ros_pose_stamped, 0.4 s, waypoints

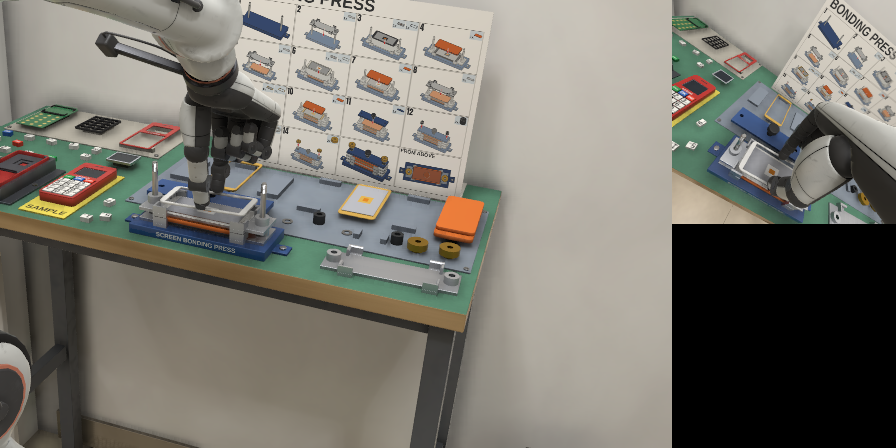R 556 -10 71, 0 5 -100, 100 5 0, 19, tips 21 37 177, 21 91 179, 10 64 89, -15 61 79, -31 60 72. Base. Camera -388 -464 523, 87 25 -43, 32 -94 9
pose: {position: {x: 0.5560, y: -0.0098, z: 0.0711}, orientation: {x: -0.690, y: -0.723, z: -0.016, w: 0.017}}
gripper: {position: 0.0190}
thumb: {thumb_x: 0.0209, thumb_y: 0.0374, thumb_z: 0.1774}
index: {index_x: 0.0212, index_y: 0.0913, index_z: 0.1789}
middle: {middle_x: 0.0097, middle_y: 0.0641, middle_z: 0.0888}
ring: {ring_x: -0.0147, ring_y: 0.0611, ring_z: 0.0794}
little: {little_x: -0.0312, little_y: 0.0597, little_z: 0.0723}
base: {forward: 0.0000, left: 0.0000, turn_left: 0.000}

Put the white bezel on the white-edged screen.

pose: {position: {x: 0.5556, y: -0.0092, z: 0.0697}, orientation: {x: -0.692, y: -0.721, z: -0.019, w: 0.018}}
gripper: {position: 0.0040}
thumb: {thumb_x: 0.0220, thumb_y: 0.0528, thumb_z: 0.1740}
index: {index_x: 0.0232, index_y: 0.0761, index_z: 0.1749}
middle: {middle_x: 0.0097, middle_y: 0.0642, middle_z: 0.0888}
ring: {ring_x: -0.0150, ring_y: 0.0616, ring_z: 0.0791}
little: {little_x: -0.0306, little_y: 0.0596, little_z: 0.0722}
base: {forward: -0.0001, left: 0.0002, turn_left: 0.000}
